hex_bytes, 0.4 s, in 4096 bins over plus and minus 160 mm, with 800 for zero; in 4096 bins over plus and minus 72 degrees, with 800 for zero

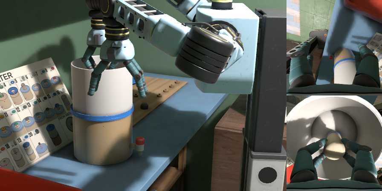R -125 362 1341, 0 100 0, 98 0 -17, 30, tips 19 -23 130, 19 24 130, -19 24 130, -19 -24 130. L -62 344 1090, 0 100 0, -99 0 13, 112, tips 18 66 131, 19 -66 131, -19 -66 131, -19 66 131. Base. Camera 640, 0 31 95, 100 -1 0

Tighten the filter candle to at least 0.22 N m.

7FC7FB80F8057FFBD1DC9800800800800800800800800800800800800800800800800800800000800800800800800800800800800800800800800800800
